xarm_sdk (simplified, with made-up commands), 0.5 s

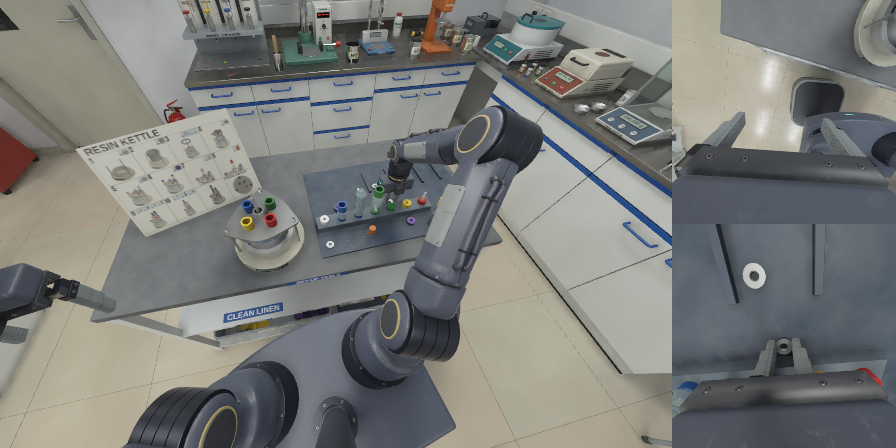R 475 -422 21, 0 0 -100, -15 -99 0, 23. L 271 339 286, 0 0 -100, 0 -100 0, 110. Base. Head -22 55. Camera 39 -27 658, 53 -21 -82, -37 -93 0
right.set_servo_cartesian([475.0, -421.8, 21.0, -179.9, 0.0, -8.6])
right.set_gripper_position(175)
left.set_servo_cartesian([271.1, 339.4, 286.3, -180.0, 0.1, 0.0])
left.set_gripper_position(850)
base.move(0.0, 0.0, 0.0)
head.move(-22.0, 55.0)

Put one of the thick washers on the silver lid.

right.set_servo_cartesian([474.9, -422.6, 51.1, -179.9, 0.2, -8.7])
right.set_gripper_position(0)
left.set_servo_cartesian([271.4, 339.4, 286.2, -180.0, 0.1, 0.0])
base.move(0.1, 0.2, 0.0)
